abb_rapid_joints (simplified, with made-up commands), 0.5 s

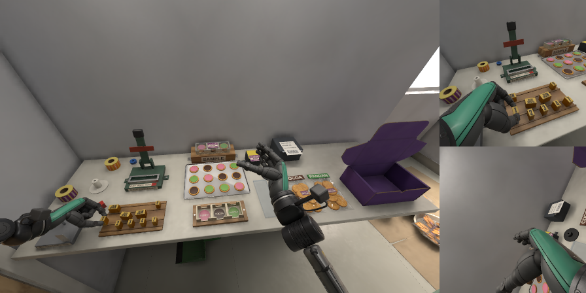R joints -22 14 -9 132 -36 -14 144, 455 -142 275, 71 68 17, 70 -71 -9, 96, tips 15 -12 123, 21 106 124, 4 106 125, -13 107 122, -28 104 102. L joints -16 82 -14 103 110 -18 -1, 422 346 65, 2 -51 -86, -100 -3 -1, 4, tips 15 -34 124, 15 -62 125, 7 -44 68, -10 -40 60, -21 -40 55. Torso joints 326. Base. Camera 109 -9 594, 77 -9 -63, -11 -99 1
T_ROB_R: MoveAbsJ [-21.7,14.5,-9.3,132.3,-36.0,-14.4,143.7], v10, fine, tool0;
T_ROB_R: g_MoveTo 96.0;
T_ROB_R: Set_thumb [14.9,-12.0,123.1];
T_ROB_R: Set_index [21.1,105.6,124.2];
T_ROB_R: Set_middle [3.9,106.3,125.3];
T_ROB_R: Set_ring [-12.6,106.7,121.6];
T_ROB_R: Set_little [-28.1,104.4,102.2];
T_ROB_L: MoveAbsJ [-16.1,82.0,-13.7,103.1,110.0,-18.0,-1.4], v10, fine, tool0;
T_ROB_L: g_MoveTo 3.9;
T_ROB_L: Set_thumb [14.6,-34.1,123.9];
T_ROB_L: Set_index [15.4,-61.7,125.1];
T_ROB_L: Set_middle [6.7,-44.2,67.9];
T_ROB_L: Set_ring [-9.8,-39.7,60.2];
T_ROB_L: Set_little [-21.0,-39.7,54.5];
Set_torso [325.9];
Set_base [0.0,0.0,0.0];

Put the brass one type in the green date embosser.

T_ROB_R: MoveAbsJ [-21.7,14.5,-9.3,132.3,-35.9,-14.4,143.7], v10, fine, tool0;
T_ROB_L: MoveAbsJ [15.8,63.1,-24.8,90.5,87.5,-38.5,10.7], v300, fine, tool0;
T_ROB_L: g_MoveTo 0.0;
T_ROB_L: Set_thumb [15.9,-48.5,119.3];
T_ROB_L: Set_index [17.4,-47.7,120.3];
T_ROB_L: Set_middle [6.7,-44.3,63.9];
T_ROB_L: Set_ring [-9.8,-40.8,57.4];
T_ROB_L: Set_little [-21.0,-40.2,52.3];
